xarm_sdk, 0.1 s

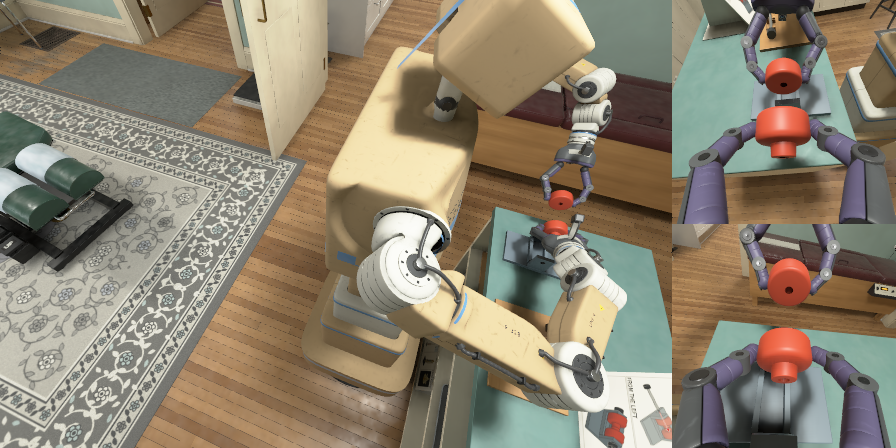R 402 152 963, 11 85 -52, 99 -4 14, 49, tips 0 -32 146, 0 33 146. L 405 252 987, 3 -75 -66, -100 4 -9, 49, tips 0 32 146, 0 -33 147. Base. Camera 8 -492 1656, -19 54 -82, 93 35 2
right.set_servo_cartesian([402.2, 152.0, 962.9, 164.5, -57.2, 101.1])
right.set_gripper_position(327)
right.move_thumb(0.0, -32.3, 145.6)
right.move_index(0.0, 32.8, 146.4)
left.set_servo_cartesian([405.4, 251.5, 986.5, -172.1, -48.3, -98.1])
left.set_gripper_position(328)
left.move_thumb(0.0, 31.9, 145.7)
left.move_index(0.0, -33.3, 146.6)
base.move(0.0, 0.0, 0.0)

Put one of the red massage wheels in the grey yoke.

right.set_servo_cartesian([400.9, 151.7, 952.5, 165.2, -57.8, 100.5])
right.set_gripper_position(227)
right.move_thumb(0.0, -3.9, 135.8)
right.move_index(0.0, -8.1, 129.6)
left.set_servo_cartesian([405.6, 252.0, 986.8, -172.1, -48.3, -98.1])
left.set_gripper_position(231)
left.move_thumb(0.0, 3.2, 135.9)
left.move_index(0.0, 8.4, 129.8)
base.move(0.1, 0.1, 0.0)
